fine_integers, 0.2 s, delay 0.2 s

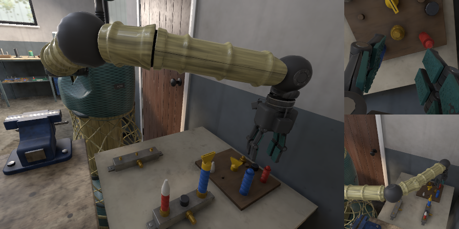R 918 82 142, 0 0 -100, 73 69 0, 52. Base. Camera 1009 -400 434, -64 64 -41, 69 72 5
91802,8192,14241,12380,28812,-12,5232,0,0,0

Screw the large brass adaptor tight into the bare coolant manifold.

90384,8098,10662,12372,28786,13,4436,16,0,1
